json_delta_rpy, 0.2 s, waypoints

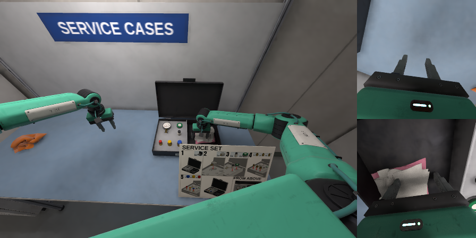R 579 -289 26, -1 -1 -100, 27 96 -1, 90. L 660 260 193, 0 0 -100, -11 99 0, 48. Base. Head -14 46. Camera 135 -20 723, 67 -17 -72, -25 -97 0

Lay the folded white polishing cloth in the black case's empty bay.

{"right": {"position": {"x": 2.7, "y": 10.9, "z": -0.7}, "rotation": {"roll": 0.0, "pitch": -0.5, "yaw": 0.0}}, "left": {"position": {"x": -0.1, "y": -0.7, "z": 0.2}}, "base": {"forward": -0.7, "left": 0.4, "turn_left": 0.0}}
